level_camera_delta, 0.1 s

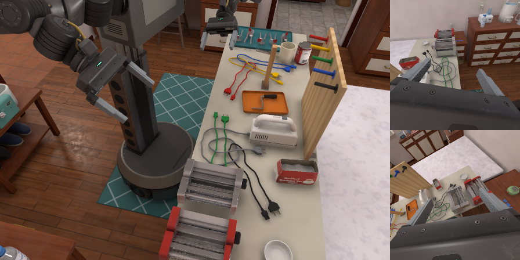R -138 419 475, 76 58 -28, -42 12 -90, 110. L 85 552 931, -24 43 -87, -89 25 37, 110. Camera 888, 0 74 67, 100 0 0

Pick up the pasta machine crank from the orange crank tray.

R500525500 L501525500
